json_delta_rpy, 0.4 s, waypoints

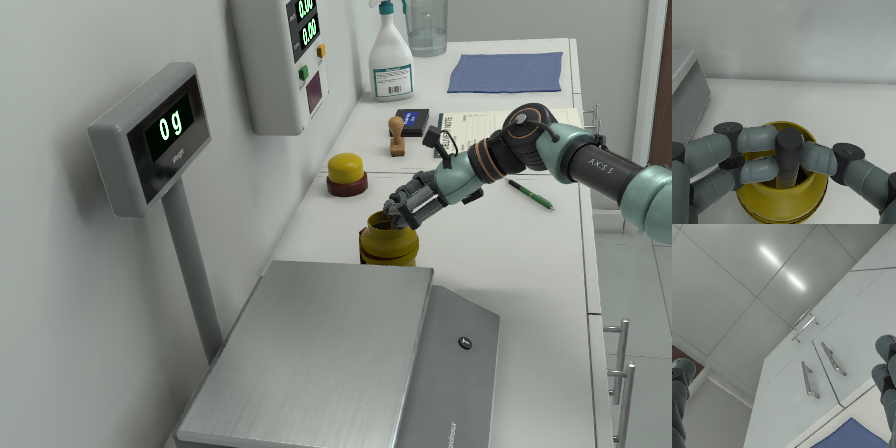R 657 -237 204, 0 0 -100, 0 100 0, 126, tips 0 -75 146, 12 74 147, -12 74 147. L 561 607 117, 60 63 -49, 71 -70 -3, 12, tips 0 18 130, 12 -11 130, -12 -11 131. Camera -214 1089 653, 77 -38 -52, -51 -85 -12

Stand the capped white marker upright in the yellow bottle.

{"right": {"position": {"x": 0.0, "y": 0.1, "z": 0.1}, "rotation": {"roll": 0.1, "pitch": -0.1, "yaw": 0.0}}, "left": {"position": {"x": 0.1, "y": 0.0, "z": 0.3}, "grip": 0.15, "thumb": {"thumb_x": 0.0, "thumb_y": 4.1, "thumb_z": 0.5}, "index": {"index_x": 0.0, "index_y": -3.9, "index_z": 0.4}, "middle": {"middle_x": 0.0, "middle_y": -3.8, "middle_z": 0.2}}}
